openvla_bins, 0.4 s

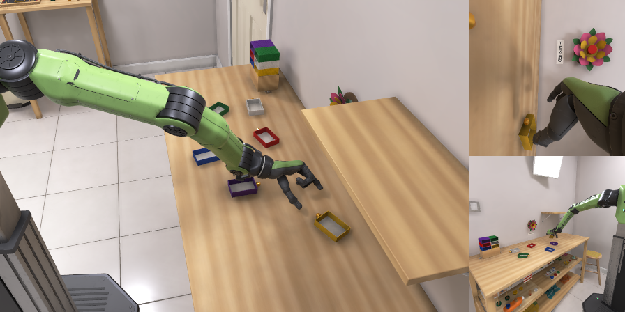R 208 109 1153, 62 78 -7, 73 -55 41, 50, tips 15 3 125, 15 91 125, 6 44 74, -10 40 66. Base. Camera 895, -1 -76 -65

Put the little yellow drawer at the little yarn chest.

141 140 119 116 124 132 131 128 128 128 128 128 128 128 128 128 128 128 128 128 128 128
